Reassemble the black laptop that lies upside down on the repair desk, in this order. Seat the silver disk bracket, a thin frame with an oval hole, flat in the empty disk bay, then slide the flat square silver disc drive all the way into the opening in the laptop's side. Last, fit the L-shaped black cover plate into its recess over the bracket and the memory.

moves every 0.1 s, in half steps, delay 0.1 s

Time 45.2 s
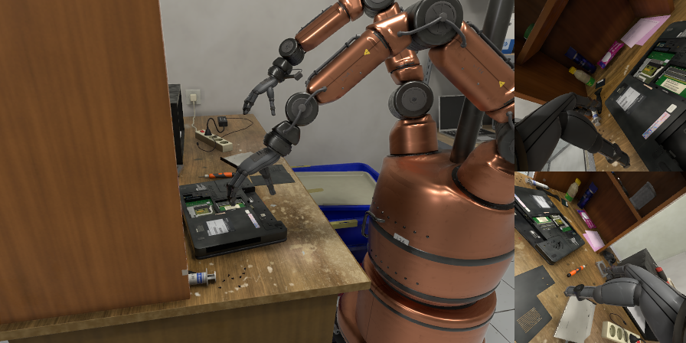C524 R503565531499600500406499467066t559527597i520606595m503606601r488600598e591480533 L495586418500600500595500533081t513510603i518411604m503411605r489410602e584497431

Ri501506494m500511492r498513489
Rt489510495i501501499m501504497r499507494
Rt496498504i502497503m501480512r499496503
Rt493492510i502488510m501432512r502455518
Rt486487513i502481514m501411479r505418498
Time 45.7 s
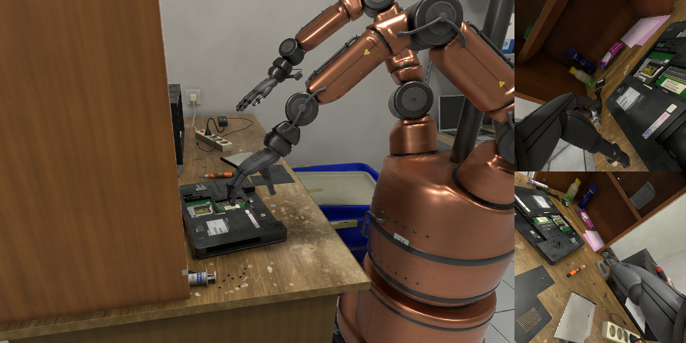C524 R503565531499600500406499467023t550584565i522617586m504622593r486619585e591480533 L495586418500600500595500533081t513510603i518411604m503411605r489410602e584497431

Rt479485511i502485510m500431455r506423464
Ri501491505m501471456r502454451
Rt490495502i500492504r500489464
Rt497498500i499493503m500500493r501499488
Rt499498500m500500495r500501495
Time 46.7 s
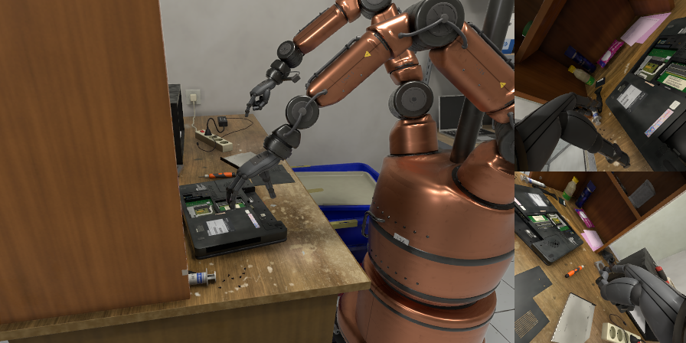C524 R500567530498600499405498469000t527566579i524592602m505533554r491531549e587481533 L496587415500600500595499531081t513510603i518411604m503411605r489410602e583498428

R425552493499514511500 L498536421503510495500
R419554492498514513500 L498544420502510493500
R418556490498514513500 L497556424502510493500
R418556490498516513500 L494564443501508496500
R418554490499516513500 L492564467
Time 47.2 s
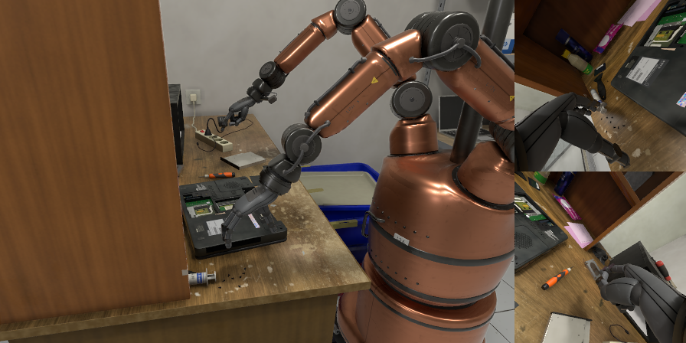C524 R478581528488599497403488481000t527566579i524592602m505533554r491531549e569493537 L495599394506600501597494522081t513510603i518411604m503411605r489410602e578506406

R417554493500514515500 L494554485500502500500
R416556491500514515500 L494538495
R421558492499514513500 L498522499
R422560489499512511500
R431562491500508508500
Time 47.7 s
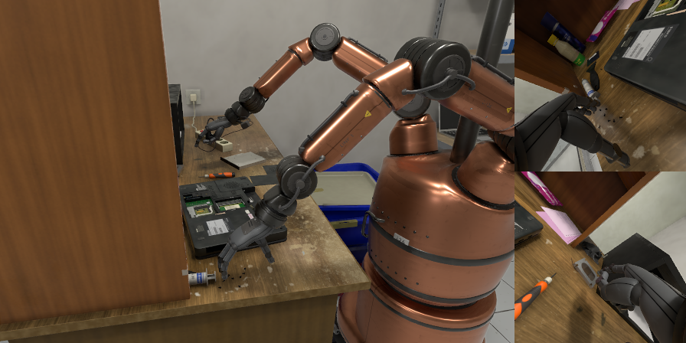C524 R456597526477597499403477495000t527566579i524592602m505533554r491531549e552513538 L493611389507600501598493520081t513510603i518411604m503411605r489410602e574515401

R441562492502506506500
R455554494
R472536496
R487518498501500502500
R496506499
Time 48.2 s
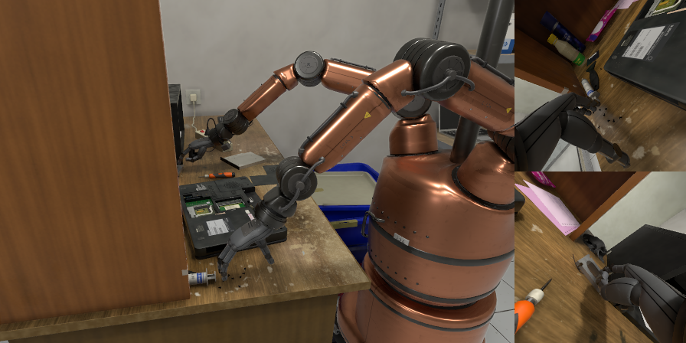C524 R441612524473596500404473500000t527566579i524592602m505533554r491531549e541532532 L493612389507600501598493520081t513510603i518411604m503411605r489410602e574516401

hold
hold
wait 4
R501498502
hold
hold
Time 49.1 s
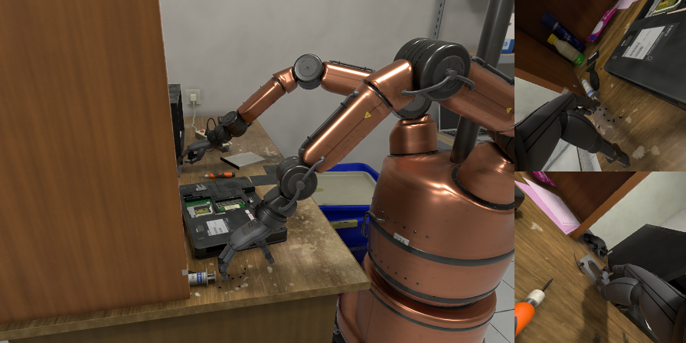C524 R441613524472596501404472500000t527566579i524592602m505533554r491531549e541533532 L493612389507600501598493520081t513510603i518411604m503411605r489410602e574516401

hold
R500500500 L498500501
R498504499 L494502500
R498508499498500499500 L491504498
R498510499 L491504496
R498508501 L489502497
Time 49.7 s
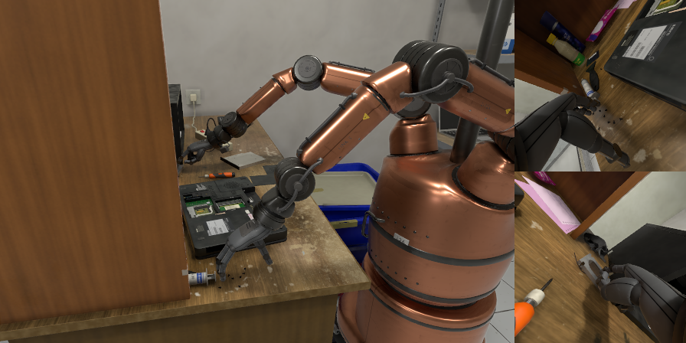C524 R440614524473596500404473500000t527566579i524592602m505533554r491531549e541534531 L492612389507600501598493520081t513510603i518411604m503411605r489410602e573517401

R498508501 L489502499
R498508501499500498500 L489500499
L491500496
L491498496
L491498496
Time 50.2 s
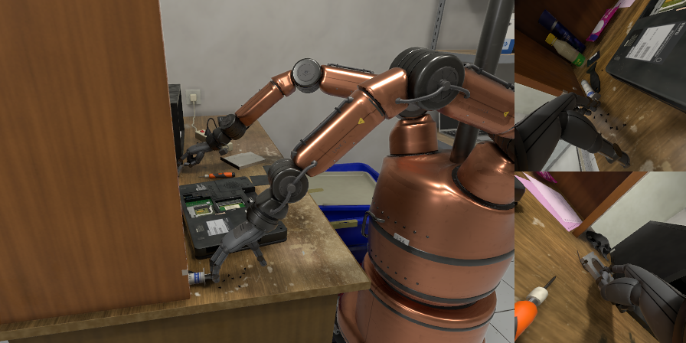C524 R440616524474596499404474500000t527566579i524592602m505533554r491531549e540536530 L489613389507600501598493520081t513510603i518411604m503411605r489410602e572520400

L489500499
L491500498
hold
hold
R500500500 L509488502
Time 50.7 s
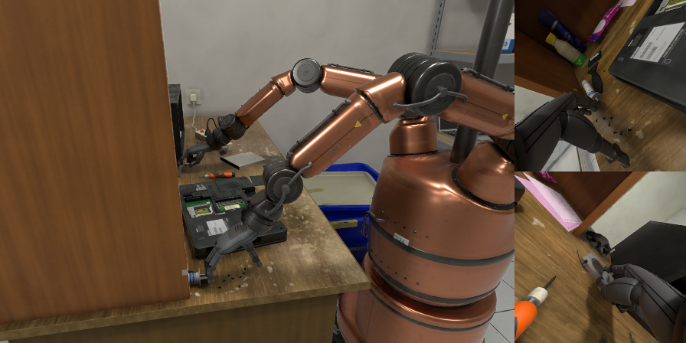C524 R440616524474596499404474500000t527566579i524592602m505533554r491531549e540536530 L487613388507600501598493520081t513510603i518411604m503411605r489410602e571522400

R500502500 L520476503
R502504499 L539460499
R502504501 L560450491500498500500
L578454475501496502500
R502502499 L587462462499496502500
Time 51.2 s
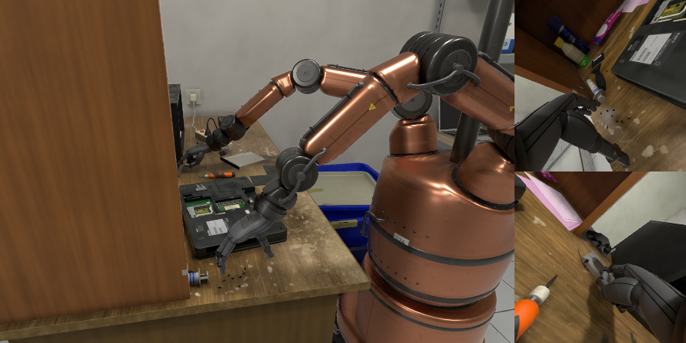C524 R440617524474596499404474500000t527566579i524592602m505533554r491531549e540537530 L495605387507600501598493521081t513510603i518411604m503411605r489410602e577511400

L591468455499494502500
L594466456501494502500
L594466456501494502500
L594468456499494502500
L592468457
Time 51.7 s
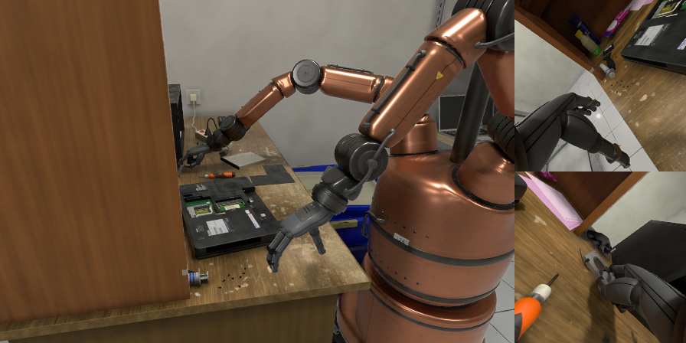C524 R440617524474596499404474500000t527566579i524592602m505533554r491531549e540537531 L519595376503600501597496526081t513510603i518411604m503411605r489410602e594493394

L592468457500496500500
L592468457501494502500
L592468457499494502500
L586470460499494502500
L575474466
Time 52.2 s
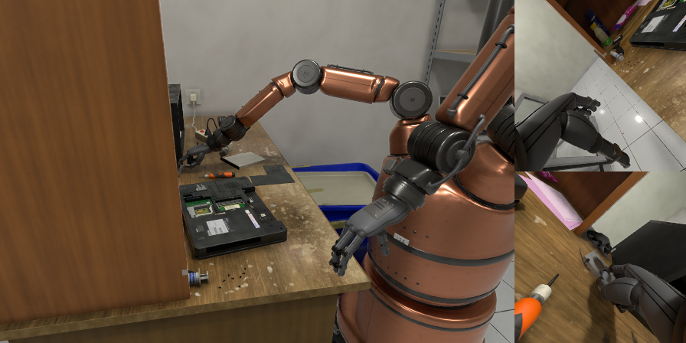C524 R440617524474596499404474500000t527566579i524592602m505533554r491531549e540537531 L544587364501600500595499530081t513510603i518411604m503411605r489410602e616483387

L555480474500498500500
L534486482500498500500
L515494494
L504498499
hold
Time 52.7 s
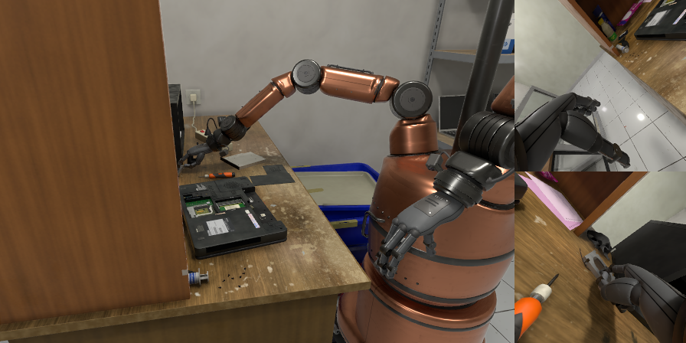C524 R440617524474596499404474500000t527566579i524592602m505533554r491531549e540537531 L558582358500600500594500533081t513510603i518411604m503411605r489410602e631480384

hold
R500502500
R502506501
R509506502
R515502502
R520502505
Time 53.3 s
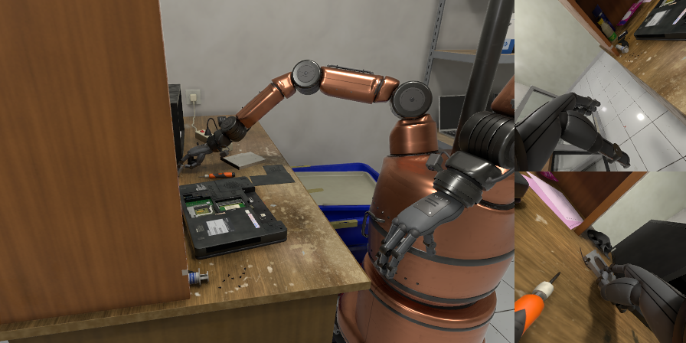C524 R440618524473596499404473500000t527566579i524594601m505533554r491531549e540538532 L557582358500600500594500533081t513510603i518411604m503411605r489410602e631480384

R522500504
R520500505i500497501e513498530
R518500503i500496502e511498524
hold
Ri500496502
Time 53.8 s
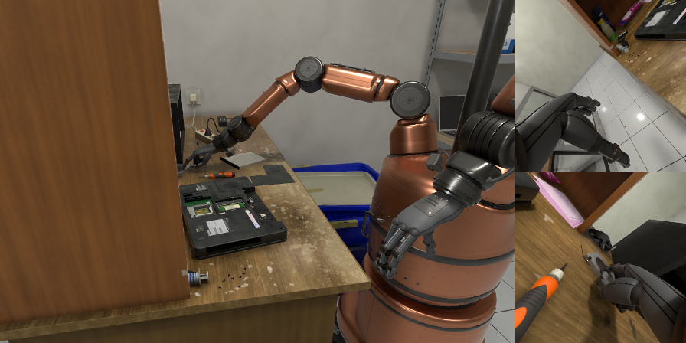C524 R445618525473596499404473500000t527566579i524594601m505533554r491531549e544536539 L557582358500600500594500533081t513510603i518411604m503411605r489410602e630480384

hold
hold
hold
R502502499
R506502498500502500500
R512502499500504500500
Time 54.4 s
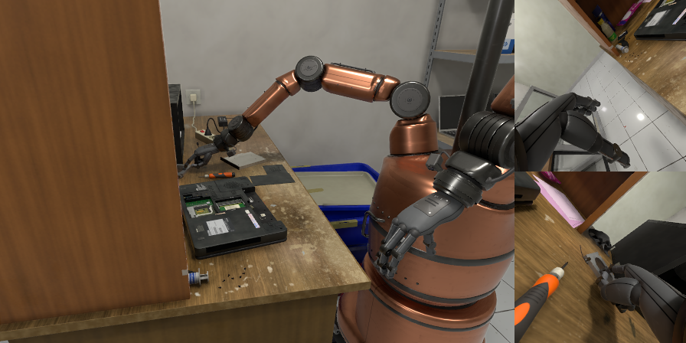C524 R446618525473596499404473500000t527566579i524593602m505533554r491531549e544536539 L557582358500600500594500533081t513510603i518411604m503411605r489410602e630480384

R518502497499506498500i500496501
R524502497501508498500
R527502494502510499500i500497501
R527502494500510500500i500496501
R524502497499510498500
